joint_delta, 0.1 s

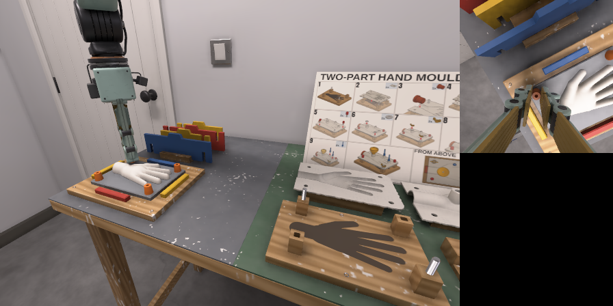R joints -19 46 96 0 38 -86, 807 269 56, 0 0 -100, -96 -27 0, 17. Torso joints 149. Camera 164 131 308, 88 -24 -41, -27 -96 -2

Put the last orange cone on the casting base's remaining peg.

R500503501500495500483
